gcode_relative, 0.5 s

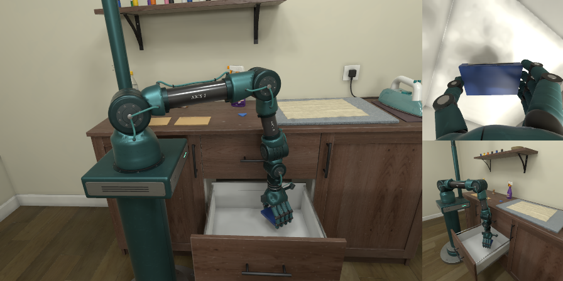R 517 203 423, 4 4 -100, 53 -85 -1, 106, tips 0 -65 145, 35 59 146, 12 59 146, -12 59 147, -35 59 147. Camera 370 -779 1209, -11 91 -39, 99 10 -6

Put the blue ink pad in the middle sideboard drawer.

G91 G1 X17.2 Y12.7 Z-52.5 A-1.5 B2.3 C-1.6 S90.5
